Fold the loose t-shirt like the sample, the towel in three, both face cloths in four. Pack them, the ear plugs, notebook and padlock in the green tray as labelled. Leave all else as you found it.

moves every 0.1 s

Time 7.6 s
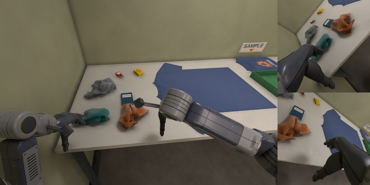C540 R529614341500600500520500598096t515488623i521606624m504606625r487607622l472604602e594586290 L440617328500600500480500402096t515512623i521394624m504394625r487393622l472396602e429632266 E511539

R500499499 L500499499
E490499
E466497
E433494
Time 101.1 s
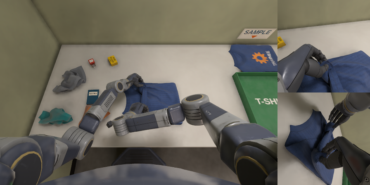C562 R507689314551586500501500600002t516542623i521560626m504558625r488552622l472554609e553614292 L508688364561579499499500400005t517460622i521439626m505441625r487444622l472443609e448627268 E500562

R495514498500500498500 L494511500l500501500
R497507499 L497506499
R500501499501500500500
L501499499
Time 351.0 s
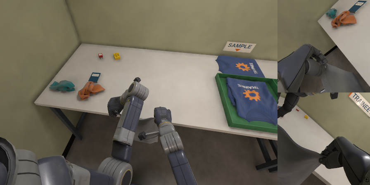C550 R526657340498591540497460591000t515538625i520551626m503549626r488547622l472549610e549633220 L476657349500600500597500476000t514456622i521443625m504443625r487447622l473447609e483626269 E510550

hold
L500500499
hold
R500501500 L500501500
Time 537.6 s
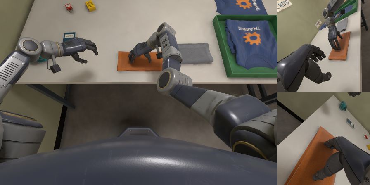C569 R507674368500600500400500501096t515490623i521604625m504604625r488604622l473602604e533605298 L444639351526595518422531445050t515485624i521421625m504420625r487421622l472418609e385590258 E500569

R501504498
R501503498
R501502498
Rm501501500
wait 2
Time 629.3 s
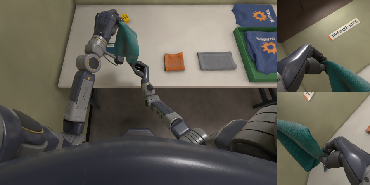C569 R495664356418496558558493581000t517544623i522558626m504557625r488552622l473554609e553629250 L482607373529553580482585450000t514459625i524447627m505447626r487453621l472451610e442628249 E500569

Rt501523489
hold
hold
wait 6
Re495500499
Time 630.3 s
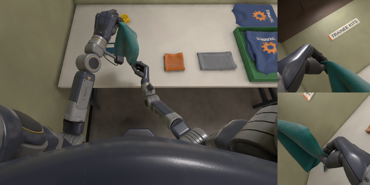C569 R495664356418496558558493581000t515544623i519558626m503557625r488551622l473553609e553629250 L482607373529553580482585450000t514459625i524447627m505447626r487453621l472451610e442628249 E500569

hold
Re494500498
hold
Re493500498
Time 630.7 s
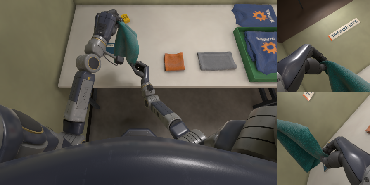C569 R495664356418496558558493581000t515544623i519558626m503557625r488551622l473553609e551629249 L482607373529553580482585450000t514459625i524447627m505447626r487453621l472451610e442628249 E500569

hold
R500499499500499499500e494500498
R503495502501500496500 L500500499
R505491504501500493500 L499501499
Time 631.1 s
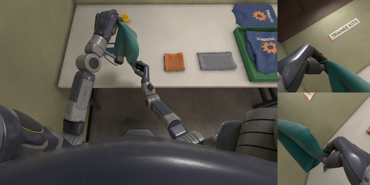C569 R495663357418498557557491581000t515544623i519558626m503557625r488551622l473553609e549629248 L482607373529553580482585450000t514459625i524447627m505447626r487453621l472451610e442628249 E500569

R510488507501500489500 L498503498
R513484509502499486500 L498504498
R514483509502500485500 L499505498
R516483507502501485500 L498505498e501500498
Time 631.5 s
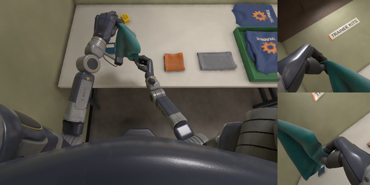C569 R500658361419513557554478581000t515544623i519558626m503557625r488551622l473553609e553629245 L482609373529553580482585451000t514459625i524447627m505447626r487453621l472451610e441628248 E500569

R517484506502501485500 L497505498
R518484505502501485500 L497506497
R519484504501501486500 L497506497
R520484503501501486500m501493497 L497506498
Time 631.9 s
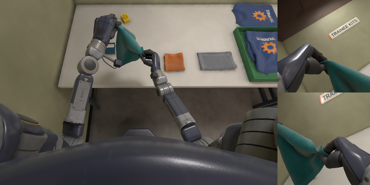C569 R508652364425530559548465580000t515544623i519558626m503557625r488551622l473553609e558629242 L480612372529553580482585451000t514459625i524447627m505447626r487453621l472451610e442628247 E500569

R522484502501502485500 L498506498
R524485501501503485500 L498506498
R524485500501502486500 L497505498
R522485499501502486500 L497506497
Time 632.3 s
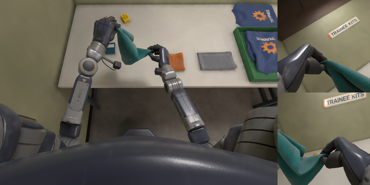C569 R519646365435546561542454578000t516544623i519558626m504557625r488551622l473553609e563628239 L479615372529553580482585451000t514459625i524447627m505447626r487453621l472451610e437628247 E500569

R513484500500502486500 L497506497
R504482503500501485500 L497507498
R496480506500499485500 L497507498
R493479507500499485500 L496508498e457483514
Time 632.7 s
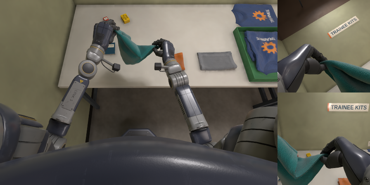C569 R522639367448559562531446578000t516544623i519558626m504557625r488551622l473553609e562628240 L478618372529553580482585451000t514459625i524447627m505447626r487453621l472451610e423624249 E500569

R495479506500499485500 L496508498e465484513
R499478504500500485500 L496508498e476487509
R501477502499501485500 L497507497e484490507
R504477501499501485500 L498507497
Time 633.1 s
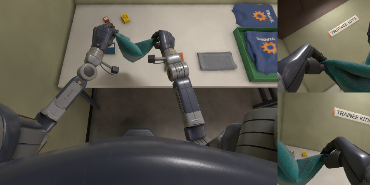C569 R522630369463570561518441579000t516544623i519558626m504557625r488551622l473553609e555629243 L476622371529553580482585451000t514459625i524447627m505447626r487453621l472451610e412618253 E500569

R506477499499502485500e479500508 L497508497
R507476498499503485500 L497508498
R507476497499503486500 L497508498
R510476497499503487500 L496508498
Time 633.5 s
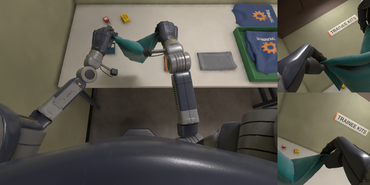C569 R526620369482578560507440580000t516544623i519558626m504557625r488551622l473553609e547628247 L475625371529553580482585451000t514459625i524447627m505447626r487453621l472451610e407615255 E500569

R511477494498503488500 L496508498
R512478491498503489500 L497508498
R510482491498503491500 L498506497
R507488493499502494500 L499504498
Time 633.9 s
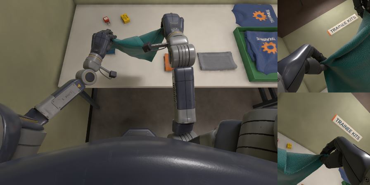C569 R531611366498581558501442581000t516544623i519558626m504557625r488551622l473553609e541627250 L473629370529553580482585451000t514459625i524447627m505447626r487453621l472451610e404613257 E500569

R504494496
hold
R501499499500500500500
hold
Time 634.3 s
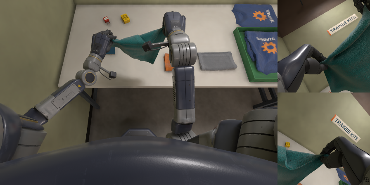C569 R532609365500582558500442582000t516544623i519558626m504557625r488551622l473553609e540627251 L473630370529553580482585451000t514459625i524447627m505447626r487453621l472451610e404612257 E500569

hold
R500500498
L501499498
L502499498
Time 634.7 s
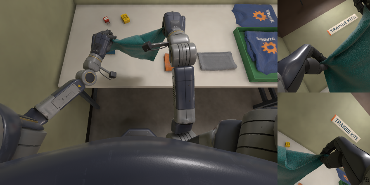C569 R531609365500582558500442582000t516544623i519558626m504557625r488551622l473553609e541627250 L473630370529553580482585451000t514459625i524447627m505447626r487453621l472451610e404612257 E500569

hold
hold
hold
hold
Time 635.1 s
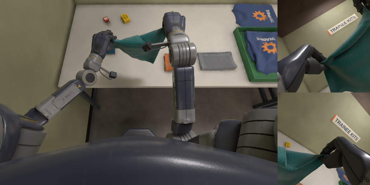C569 R531609365500582558500442582000t516544623i519558626m504557625r488551622l473553609e541627250 L473630370529553580482585451000t514459625i524447627m505447626r487453621l472451610e404613257 E500569

hold
hold
hold
hold
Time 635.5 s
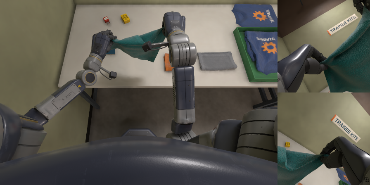C569 R531609365500582558500442582000t516544623i519558626m504557625r488551622l473553609e541627250 L473630370529553580482585451000t514459625i524447627m505447626r487453621l472451610e404613257 E500569

hold
hold
hold
hold
